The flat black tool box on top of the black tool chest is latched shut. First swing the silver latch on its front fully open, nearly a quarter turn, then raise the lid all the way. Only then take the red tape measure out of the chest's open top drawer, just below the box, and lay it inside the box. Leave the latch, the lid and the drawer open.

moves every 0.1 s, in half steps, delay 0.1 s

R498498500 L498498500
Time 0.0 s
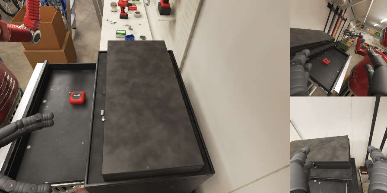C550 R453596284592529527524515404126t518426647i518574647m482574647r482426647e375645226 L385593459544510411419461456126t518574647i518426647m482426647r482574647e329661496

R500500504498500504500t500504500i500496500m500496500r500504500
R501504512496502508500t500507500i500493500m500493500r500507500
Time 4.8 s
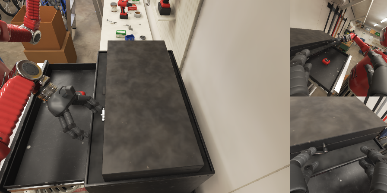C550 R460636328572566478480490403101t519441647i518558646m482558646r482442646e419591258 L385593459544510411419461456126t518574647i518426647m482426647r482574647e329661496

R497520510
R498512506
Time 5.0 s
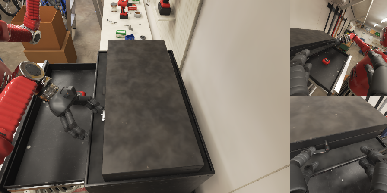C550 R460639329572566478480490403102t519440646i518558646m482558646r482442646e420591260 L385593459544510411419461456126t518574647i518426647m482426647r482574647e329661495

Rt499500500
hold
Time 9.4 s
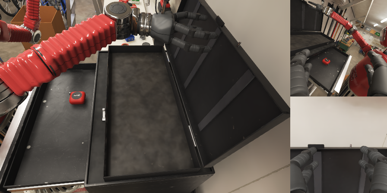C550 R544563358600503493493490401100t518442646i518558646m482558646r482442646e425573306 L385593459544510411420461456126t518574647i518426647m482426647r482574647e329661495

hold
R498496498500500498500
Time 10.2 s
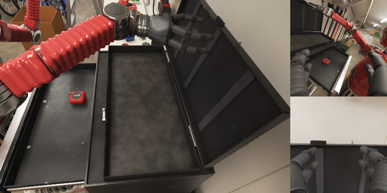C550 R540567359600506494494490401096t518445647i518556647m482556647r482444647e425573305 L385593459544510411419461456126t518574647i518426647m482426647r482574647e329661495

R407542515503498520500t500500501i500497500m500497500r500503500
R409546517501500520500t500498500i500503500m500503500r500496500
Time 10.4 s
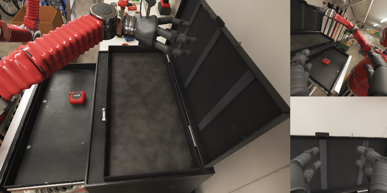C550 R531571360599512495496491401088t518447647i518551647m482551647r482449647e423570299 L385593459544510411419461456126t518574647i518426647m482426647r482574647e329661496

R407550519501500522500i500502500m500502500r500498500
R407552517501498522500
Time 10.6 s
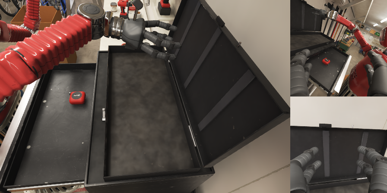C550 R522576362598518495497491400090t518446647i518552647m482552647r482448647e422568295 L385593459544510411419461456126t518574647i518426647m482426647r482574647e329661496

R407554515503498522500
R407552515503498520500e491488484
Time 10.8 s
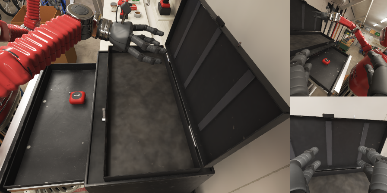C550 R512582364597526496499491400091t518446647i518553647m482553647r482447647e421567292 L385593459544510411419461456126t518574647i518426647m482426647r482574647e329661496

R411552517501500520500
R411556519501500520500
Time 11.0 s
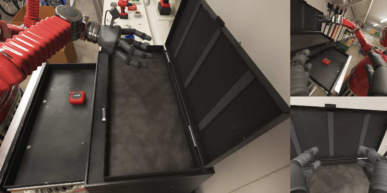C550 R503588365595532497500492400091t518446647i518553647m482553647r482447647e420566290 L385593459544510411419461456126t518574647i518426647m482426647r482574647e329661496

R411560519503500522500
R415560514503498520500
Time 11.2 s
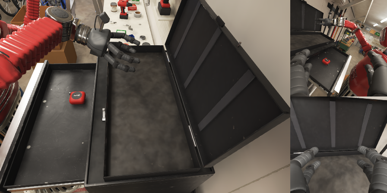C550 R493594367592538498501493400091t518446647i518553647m482553647r482447647e420566289 L385593459544510411419461456126t518574647i518426647m482426647r482574647e329661496

R415560514501498520500
R413562514501498520500
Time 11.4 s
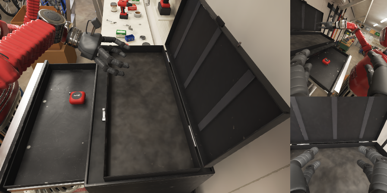C550 R485601368590545499502494400091t518446647i518553647m482553647r482447647e420566288 L385593459544510411419461456126t518574647i518426647m482426647r482574647e329661496

R413562516503500520500
R417562516503500518500e507506516
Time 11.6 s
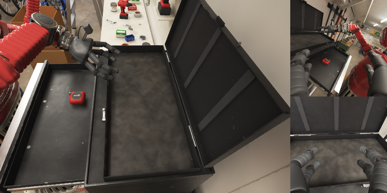C550 R475608370586551500503494400091t518446647i518553647m482553647r482447647e420567289 L385593459544510411419461456126t518574647i518426647m482426647r482574647e329661496

R419562516501500518500e507506520
R417564514501498520500e509510522
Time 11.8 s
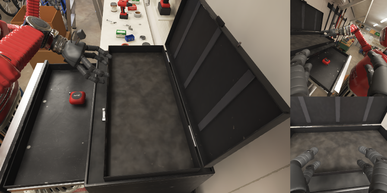C550 R467614372583556500503496400091t518446647i518553647m482553647r482447647e421568290 L385593459544510411419461456126t518574647i518426647m482426647r482574647e329661496

R419564514501498518500
R417568516503498518500
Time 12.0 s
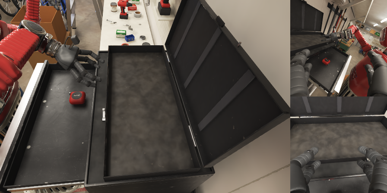C550 R458621373579561501504496400091t518446647i518553647m482553647r482447647e422569292 L385593459544510411419461456126t518574647i518426647m482426647r482574647e329661496

R419570516501498518500
R419568514501500518500
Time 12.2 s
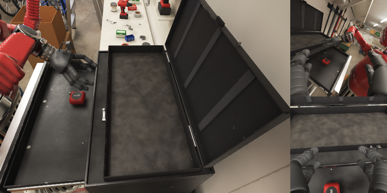C550 R450629375575566502505497400091t518446647i518553647m482553647r482447647e424571295 L385593459544510411419461456126t518574647i518426647m482426647r482574647e329661495

R421568514501500518500
R423568514503498518500
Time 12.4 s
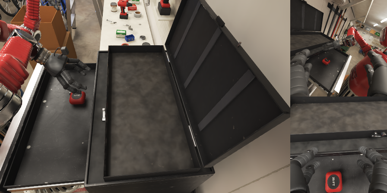C550 R441636376571570502505498400091t518446647i518553647m482553647r482447647e425573299 L385593459544510411419461456126t518574647i518426647m482426647r482574647e329661495

R428564512503498516500
R436556509501498514500
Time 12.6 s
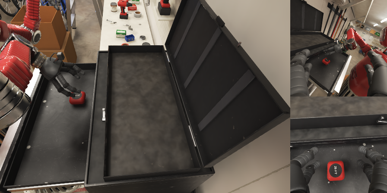C550 R433644378567574504506499400091t518446647i518553647m482553647r482447647e427577303 L385593459544510411419461456126t518574647i518426647m482426647r482574647e329661496

R454540508501500512500e505518528
R470526506500500508500
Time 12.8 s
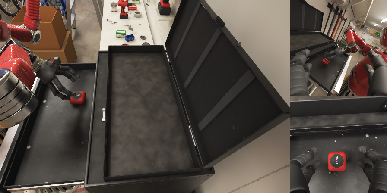C550 R427649378563577504507500400091t518446647i518553647m482553647r482447647e428580306 L385593459544510411419461456126t518574647i518426647m482426647r482574647e329661496

R484512503
hold
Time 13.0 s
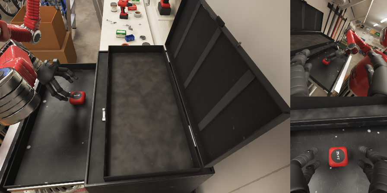C550 R425652379562579504507500400091t518446647i518553647m482553647r482447647e428581309 L385593459544510411419461456126t518574647i518426647m482426647r482574647e329661496

R498498500
hold
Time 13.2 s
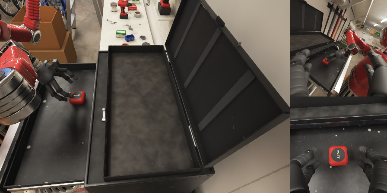C550 R425652379562579504507500400091t518446647i518553647m482553647r482447647e428582309 L385593459544510411419461456126t518574647i518426647m482426647r482574647e329661496

R500500500t500503500i500499500m500499500r500501500
R502510500500498500500t500506500i500496500m500496500r500504500
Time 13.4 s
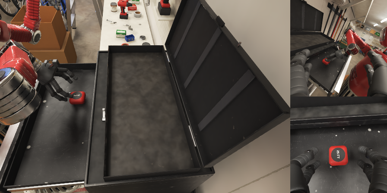C550 R425652379562579504507500400091t518446647i518553647m482553647r482447647e428582309 L385593459544510411419461456126t518574647i518426647m482426647r482574647e329661496

R504522500
R506534502500496500500i500496500m500496500r500504500
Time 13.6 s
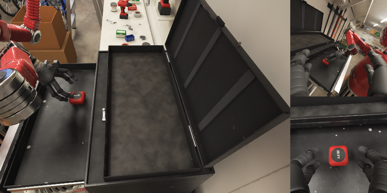C550 R425654379561579505508500400085t518450647i518551647m482551647r482449647e428582309 L385593459544510411419461456126t518574647i518426647m482426647r482574647e329661496

R510542503i500496500m500496500r500504500
R508540502i500496500m500496500r500504500
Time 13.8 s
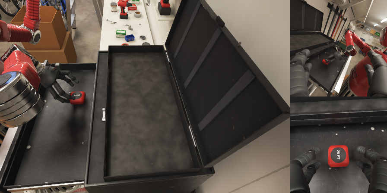C550 R426658379561579505509500400082t518452647i518549647m482549647r482451647e429584309 L385593459544510411419461456126t518574647i518426647m482426647r482574647e329661496

R506532502500498500500t500502500i500495500m500495500r500504500
R502528500t500503500i500495500m500495500r500505500
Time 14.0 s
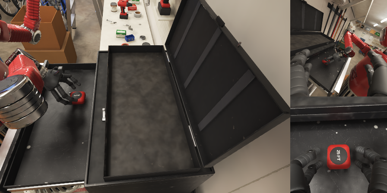C550 R427662380561579506509500400079t518452647i518547647m482547647r482453647e430587310 L385593459544510411420461456126t518574647i518426647m482426647r482574647e329661496

R502526500t500503500i500495500m500495500r500505500
R502522500t500503500i500495500m500495500r500505500
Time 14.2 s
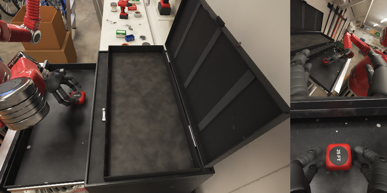C550 R427665380561579506510500400074t518454647i518544647m482544647r482456647e430589310 L385593459544510411419461456126t518574647i518426647m482426647r482574647e329661496

R502518500t500503500i500495500m500495500r500505500
R500510500t500504500i500495500m500495500r500505500
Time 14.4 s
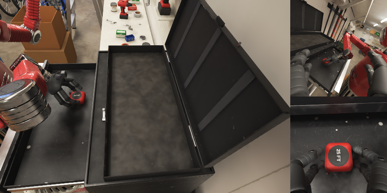C550 R428668380561579506510500400069t518456647i518541647m482541647r482459647e431591311 L385593459544510411419461456126t518574647i518426647m482426647r482574647e329661496

Rt500504500i500499500m500499500r500500499
Rt500505500i500501500m500500499
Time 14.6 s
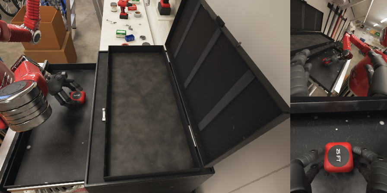C550 R428668380561579506510500400065t518458647i518539647m482540647r482460647e431592311 L385593459544510411419461456126t518574647i518426647m482426647r482574647e329661496

Rt500505500
Rt500503499i500493499m500494499r500507500
Rt500509498i500482497m500482498r500516498
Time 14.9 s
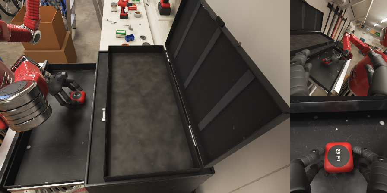C550 R428668380561579506510500400064t518461647i518541647m482540646r482459646e431592311 L385593459544510411419461456126t518574647i518426647m482426647r482574647e329661496

R498496498t500516497i500472494m500473495r500525496
R500484500t500518497i500473494m500473495r500527495
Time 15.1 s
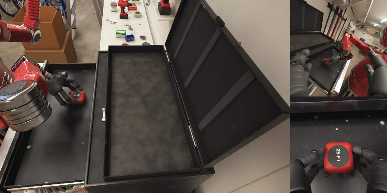C550 R428668380561579506510500400062t518461647i518538646m482538646r482461646e431592311 L385593459544510411419461456126t518574647i518426647m482426647r482574647e329661496

R500466500
R504440502m500475494
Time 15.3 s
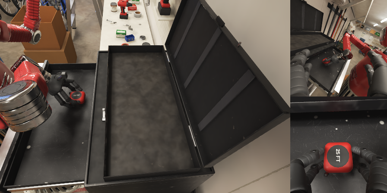C550 R428668380561579506510500400061t518461647i518537646m482537646r482461646e431592311 L385593459544510411419461456126t518574647i518426647m482426647r482574647e329661495

R506420500m500475494
R514404501500498500500e484442469
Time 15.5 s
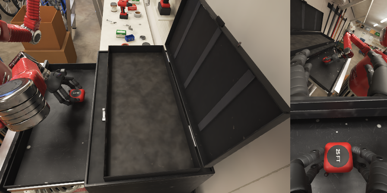C550 R428663380561579506510500401060t518461647i518537646m482537646r482461646e430588309 L385593459544510411419461456126t518574647i518426647m482426647r482574647e329661496

R524394503500496500500
R536392504500494500500
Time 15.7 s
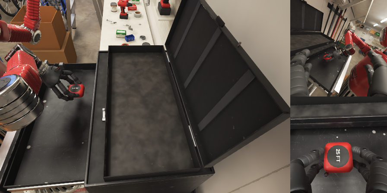C550 R429653380561579506511500401060t518461647i518537646m482537646r482461646e429583306 L385593459544510411419461456126t518574647i518426647m482426647r482574647e329661496

R546398504500492500500
R560404505500488498500
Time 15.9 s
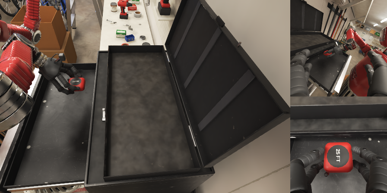C550 R433643381561579507512500401060t518461647i518537646m482537646r482461646e427578302 L385593459544510411419461456126t518574647i518426647m482426647r482574647e329661496

R570416504500486498500
R584426508502486500500
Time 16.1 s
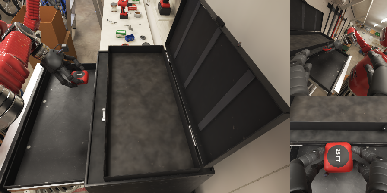C550 R439633381560579510516500401060t518461647i518537646m482537646r482461646e425574297 L385593459544510411419461456126t518574647i518426647m482426647r482574647e329661496

R593438509502484500500
R601456509500482498500
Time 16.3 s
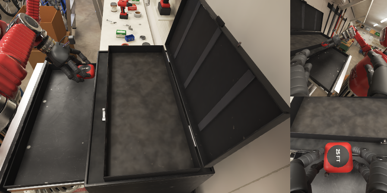C550 R447625382560579513521500402060t518461647i518537646m482537646r482461646e425573293 L385593459544510411419461456126t518574647i518426647m482426647r482574647e329661496

R603470509500482498500e505516488
R605486511500482498500e508520498
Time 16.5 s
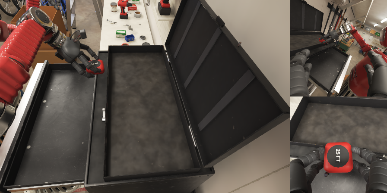C550 R458621383559579517528500404060t518461647i518537646m482537646r482461646e425575291 L385593459544510411420461456126t518574647i518426647m482426647r482574647e329661496

R607500511502482498500e512530503
R607522511500482500500e516540509
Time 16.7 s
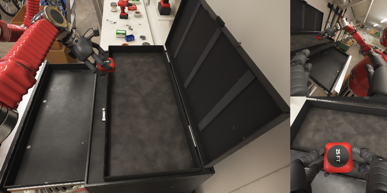C550 R469619384558579520533500406060t518461647i518537646m482537646r482461646e426576291 L385593459544510411420461456126t518574647i518426647m482426647r482574647e329661496

R601536509500482500500
R589554510500484498500
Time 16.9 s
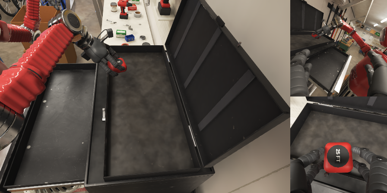C550 R480621386556579524539500408060t518461647i518537646m482537646r482461646e427580292 L385593459544510411420461456126t518574647i518426647m482426647r482574647e329661496

R575566508502488498500
R552568507502492498500
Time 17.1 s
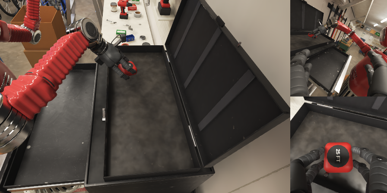C550 R490626386554579527545500411060t518461647i518537646m482537646r482461646e429585294 L385593459544510411420461456126t518574647i518426647m482426647r482574647e329661496

R530562504
R514552503
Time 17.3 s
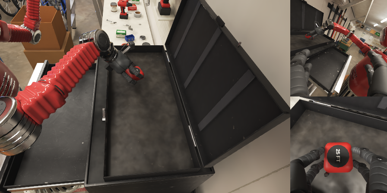C550 R497633387554579529547500412060t518461647i518537646m482537646r482461646e431591295 L385593459544510411420461456126t518574647i518426647m482426647r482574647e329661496

R506538502
R502526502
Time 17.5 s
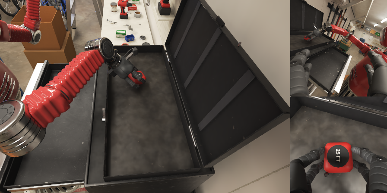C550 R499640388554579530548500412060t518461647i518537646m482537646r482461646e431594296 L385593459544510411420461456126t518574647i518426647m482426647r482574647e329661496

R498520500
R498510500
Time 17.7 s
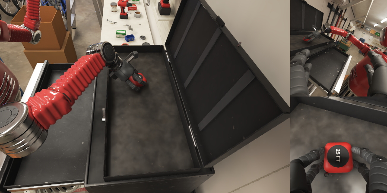C550 R499643388554579530548500412060t518461647i518537646m482537646r482461646e432596296 L385593459544510411420461456126t518574647i518426647m482426647r482574647e329661496

hold
hold
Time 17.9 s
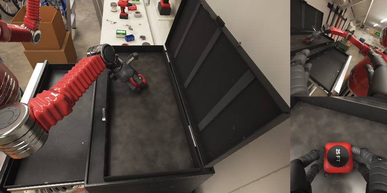C550 R499644388554579530548500412060t518461647i518537646m482537646r482461646e432597296 L385593459544510411419461456126t518574647i518426647m482426647r482574647e329661496

hold
R498496500
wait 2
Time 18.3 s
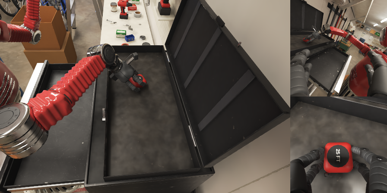C550 R499644388554579530548500412060t518461647i518537646m482537646r482461646e432597296 L385593459544510411419461456126t518574647i518426647m482426647r482574647e329661496

hold
R498498500t500515497i500478495m500479495r500523495
Rt500506499i500491499m500491499r500510499
Rt500499500i500500501m500500501r500500501
Ri500501500m500501500r500499500
hold
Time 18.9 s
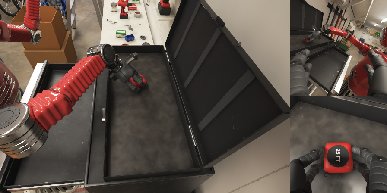C550 R499644388554579530548500412064t518459647i518539647m482539647r482460647e432597296 L385593459544510411419461456126t518574647i518426647m482426647r482574647e329661496

Rt500499500i500500499r500499500
Rt500498500i500502500m500502500r500498500
Rt500494500i500507500m500507500r500494500
Rt500492500i500510500m500512500r500490500
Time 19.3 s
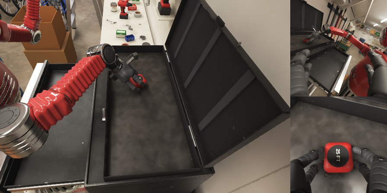C550 R499644388554579530548500412066t518458647i518540646m482540646r482458647e432597296 L385593459544510411419461456126t518574647i518426647m482426647r482574647e329661496

Rt500493500i500509500m500514500r500488500
Rm500511500r500493500
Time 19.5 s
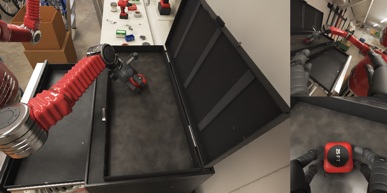C550 R499644388554579530548500412076t518453647i518545647m482545646r482454647e432597296 L385593459544510411419461456126t518574647i518426647m482426647r482574647e329661496

Ri500502500m500507500r500496500
R500496498r500501500
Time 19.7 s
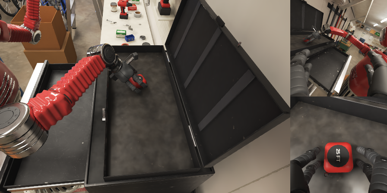C550 R499644388554579530548500412084t518450647i518550647m482553647r482447647e432597296 L385593459544510411419461456126t518574647i518426647m482426647r482574647e329661496

R496482498
R492464496m500497500
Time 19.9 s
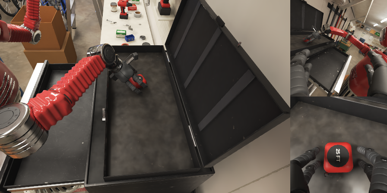C550 R499644388554579530548500412085t518450647i518550647m482556647r482447647e432597296 L385593459544510411419461456126t518574647i518426647m482426647r482574647e329661496

R484438493m500495500r500502500
R477416489m500495500
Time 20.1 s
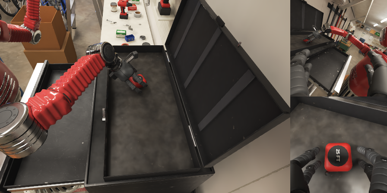C550 R499641388554579530548500412085t518450647i518550647m482556647r482448647e432595296 L385593459544510411420461456126t518574647i518426647m482426647r482574647e329661496

R465406486
R455404482
